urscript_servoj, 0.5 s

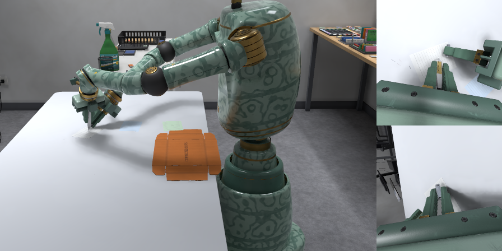R joints 78 16 -92 74 45 -49 148, 665 -9 781, 64 31 -70, -54 -46 -70, 10. L joints 81 12 -73 52 103 -77 1, 663 44 821, 16 -40 -90, -83 -55 10, 12. Torso joints 255. Base. Camera 307 1592 1405, -2 -93 -37, -100 2 0
servoj([1.3567, 0.2845, -1.6144, 1.2888, 0.7939, -0.8486, 2.5872]) # right
rq_move(233) # right
servoj([1.4193, 0.2108, -1.2814, 0.9025, 1.7969, -1.3504, 0.0161]) # left
rq_move(228) # left
set_torso([0.255])
set_base([0.000, 0.000, 0.0000])

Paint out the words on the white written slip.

servoj([1.3553, 0.2817, -1.6171, 1.2824, 0.7971, -0.8465, 2.5833]) # right
rq_move(254) # right
servoj([1.4198, 0.2187, -1.2674, 0.8710, 1.8074, -1.3565, -0.0167]) # left
rq_move(254) # left
set_base([0.000, 0.000, 0.0001])
